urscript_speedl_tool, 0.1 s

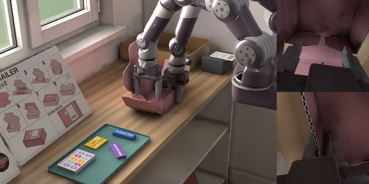R 134 853 1706, -3 100 1, -89 -3 46, 24. L 21 797 1630, 0 100 0, 89 0 -46, 79. Base. Camera 877, -1 44 90, 100 2 0

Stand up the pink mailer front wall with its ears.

speedl(in_tool([-0.022, 0.019, -0.201, -0.02, -0.02, 0.42]), a=5) # right
rq_move(198) # right
speedl(in_tool([0.000, 0.000, 0.000, 0.00, 0.00, 0.00]), a=5) # left
rq_move(38) # left
set_base([0.000, 0.000, 0.00])
